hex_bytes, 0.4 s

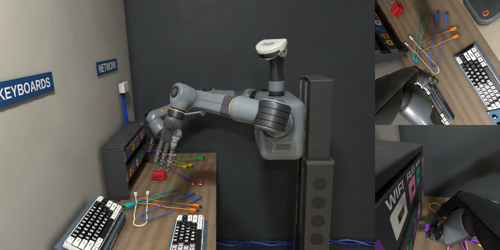R -220 565 1716, -45 87 21, 39 -2 92, 0, tips 23 35 125, 25 61 125, 6 44 75, -13 40 67. L -85 384 1085, -21 60 -77, 30 -71 -64, 96, tips 17 13 122, 29 -106 123, 6 -107 125, -18 -107 121. Base. Camera 674, -1 25 97, 100 5 0

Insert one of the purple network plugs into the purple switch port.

85B7DB821800800800FFF800800800800800800800800800800800800800800800800800800000800800800800800800800800800800800800800800800
